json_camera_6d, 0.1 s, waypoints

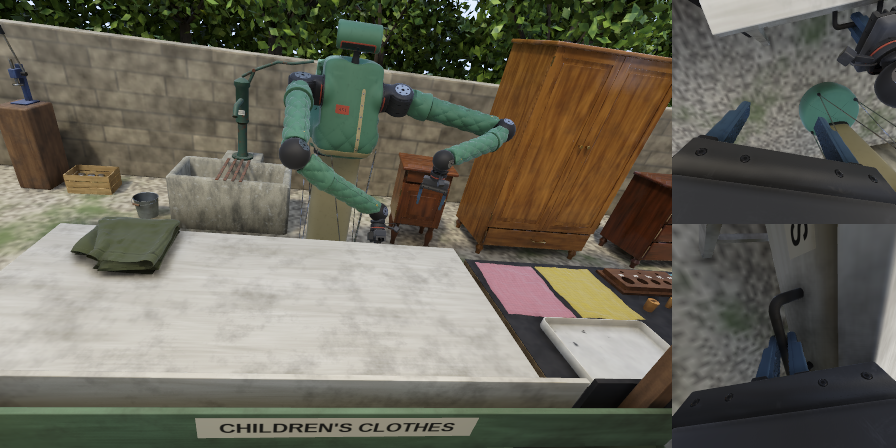R 185 152 1538, -5 99 -13, 15 -12 -98, 12. L 421 -90 1550, -17 86 48, -93 -30 22, 90. Base. Camera 1565, 12 -87 -48
{"right": {"position": [0.185, 0.152, 1.538], "rotation": [0.988, 0.066, 0.140, 0.147, -0.125, -0.981], "gripper": 0.012}, "left": {"position": [0.421, -0.090, 1.550], "rotation": [-0.330, 0.406, -0.852, -0.929, -0.298, 0.218], "gripper": 0.090}, "base": [0.000, 0.000, 0.000]}

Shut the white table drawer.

{"right": {"position": [0.185, 0.155, 1.534], "rotation": [0.988, 0.062, 0.138, 0.145, -0.134, -0.980], "gripper": 0.010}, "left": {"position": [0.421, -0.090, 1.550], "rotation": [-0.330, 0.406, -0.852, -0.929, -0.298, 0.218], "gripper": 0.090}, "base": [0.000, 0.000, 0.000]}
